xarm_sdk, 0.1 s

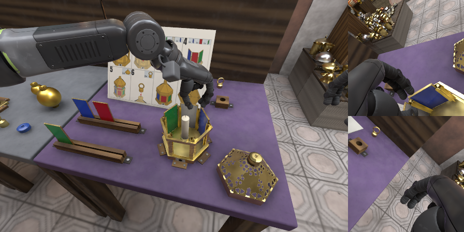R 490 -316 204, 0 0 -100, 100 1 0, 48, tips 15 15 125, 23 78 126, 6 79 126, -10 40 66, -21 39 60. L 542 -8 157, 4 -5 -100, -43 90 -6, 19, tips 15 -30 124, 24 -64 125, 7 -64 126, -10 -40 66, -21 -39 59. Base. Head 6 32. Camera 191 7 450, 71 10 -70, 11 -99 -3
right.set_servo_cartesian([489.9, -316.4, 204.2, -179.9, 0.0, 90.4])
right.set_gripper_position(425)
right.move_thumb(15.1, 15.3, 124.6)
right.move_index(23.5, 78.1, 125.6)
right.move_middle(6.5, 78.5, 125.9)
right.move_ring(-9.8, 40.1, 66.1)
right.move_little(-21.5, 39.3, 59.7)
left.set_servo_cartesian([541.9, -7.6, 156.9, -176.4, 0.8, -154.3])
left.set_gripper_position(172)
left.move_thumb(15.2, -29.5, 124.3)
left.move_index(23.6, -63.9, 125.5)
left.move_middle(6.9, -63.9, 125.6)
left.move_ring(-9.6, -40.5, 65.8)
left.move_little(-21.5, -39.3, 59.5)
base.move(0.0, 0.0, 0.0)
head.move(6.5, 32.1)

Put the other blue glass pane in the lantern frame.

right.set_servo_cartesian([489.7, -315.2, 204.6, -179.9, 0.1, 90.4])
right.set_gripper_position(429)
right.move_thumb(15.2, 15.1, 124.6)
right.move_index(23.3, 78.6, 125.6)
right.move_middle(6.4, 78.6, 125.8)
right.move_ring(-9.8, 40.1, 66.2)
right.move_little(-21.3, 38.6, 59.0)
left.set_servo_cartesian([547.2, 49.9, 160.9, -177.1, 0.5, -145.8])
left.set_gripper_position(176)
left.move_thumb(14.5, -29.6, 124.3)
left.move_ring(-9.6, -40.2, 66.1)
left.move_little(-21.4, -39.1, 59.6)
base.move(0.1, 0.1, 0.0)
head.move(6.5, 32.2)
